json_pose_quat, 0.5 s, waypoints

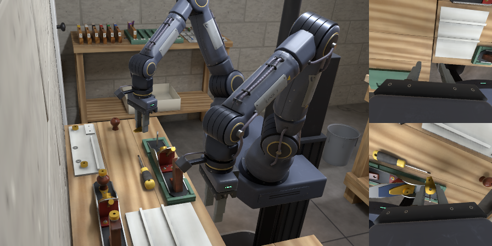R 414 -110 979, 0 0 -100, 42 -91 0, 27. L 351 404 1030, 0 0 -100, 0 -100 0, 47. Base. Camera 651 1018 1612, -29 -83 -47, -95 30 6
{"right": {"position": [0.414, -0.110, 0.979], "rotation": [0.001, 0.977, 0.215, 0.002], "gripper": 0.027}, "left": {"position": [0.351, 0.404, 1.030], "rotation": [0.002, 1.000, 0.000, 0.002], "gripper": 0.047}, "base": [0.000, 0.000, 0.000]}

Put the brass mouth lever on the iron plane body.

{"right": {"position": [0.362, -0.127, 0.994], "rotation": [0.002, 0.822, 0.569, -0.002], "gripper": 0.000}}
